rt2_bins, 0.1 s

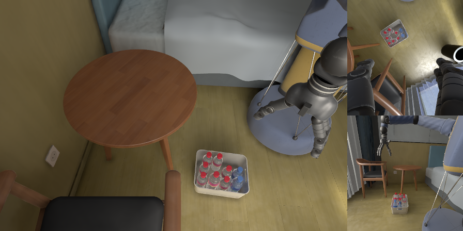R 801 20 837, 0 0 -100, 0 100 0, 152, tips 0 -92 177, 15 90 178, -15 90 178. Camera 1286 -2 1363, -46 -40 -79, -66 75 1

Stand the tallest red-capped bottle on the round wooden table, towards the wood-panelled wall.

0 128 128 128 128 128 128 0 128 129 128 128 127 128 128 127 128
